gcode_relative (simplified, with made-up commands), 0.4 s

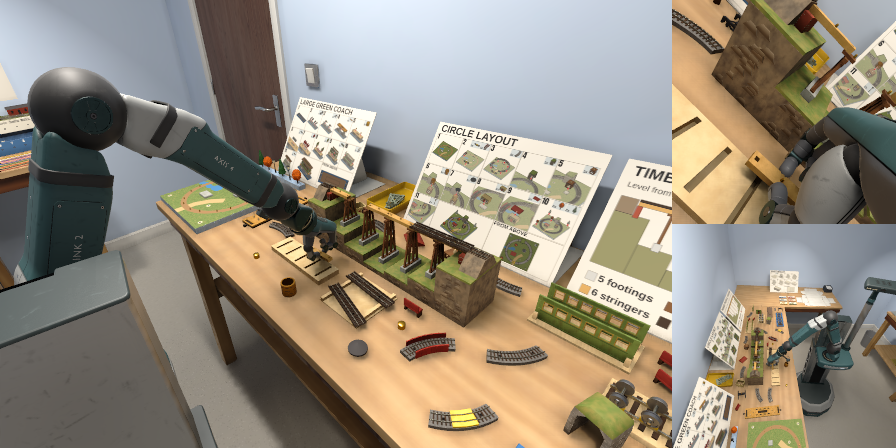R 201 -495 32, 2 1 -100, 22 -98 0, 3, tips 18 33 107, 18 57 108, 7 44 68. Base. Camera -461 -151 562, 74 -44 -51, -54 -84 -7

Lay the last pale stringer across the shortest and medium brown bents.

G91 G1 X5.8 Y-44.9 Z62.0 A-0.1 B-0.1 C-1.1 S0.0
M100 (middle) 0.0 0.1 -3.3
